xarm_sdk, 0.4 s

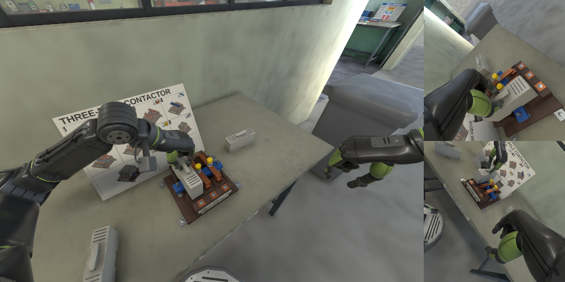R 336 -276 212, 0 0 -100, 43 90 0, 18, tips 15 24 124, 15 70 125, 6 44 74, -10 40 66, -21 39 60. L 388 119 155, 5 2 -100, -60 80 -2, 2, tips 20 -34 124, 20 -58 126, 7 -45 63, -10 -43 56, -22 -42 51. Base. Camera 103 7 535, 72 7 -69, 9 -100 0
right.set_servo_cartesian([335.8, -276.5, 212.0, 179.8, -0.1, 154.3])
right.set_gripper_position(163)
right.move_thumb(14.9, 23.7, 124.2)
right.move_index(15.1, 70.3, 125.5)
right.move_middle(6.0, 43.8, 74.5)
right.move_ring(-9.8, 40.2, 66.1)
right.move_little(-21.0, 38.7, 59.9)
left.set_servo_cartesian([388.3, 118.9, 155.1, -179.0, 3.1, -142.9])
left.set_gripper_position(15)
left.move_thumb(19.9, -34.4, 124.5)
left.move_index(19.8, -57.6, 126.3)
left.move_middle(6.5, -44.7, 62.8)
left.move_ring(-10.1, -42.5, 56.1)
left.move_little(-22.0, -42.0, 50.8)
base.move(0.0, 0.0, 0.0)

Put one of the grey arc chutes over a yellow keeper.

right.set_servo_cartesian([335.8, -276.6, 212.0, 179.8, -0.1, 154.3])
right.set_gripper_position(159)
right.move_thumb(15.0, 23.6, 124.2)
right.move_index(14.8, 69.6, 125.3)
right.move_middle(5.7, 44.0, 74.1)
right.move_ring(-9.8, 40.3, 66.1)
right.move_little(-20.7, 38.6, 60.0)
left.set_servo_cartesian([387.3, 118.2, 153.9, -179.0, 2.4, -143.4])
left.set_gripper_position(0)
left.move_thumb(21.7, -53.9, 117.3)
left.move_index(19.0, -38.0, 118.6)
left.move_ring(-10.6, -42.0, 56.7)
left.move_little(-21.7, -42.1, 50.6)
base.move(-0.1, 0.0, 0.0)
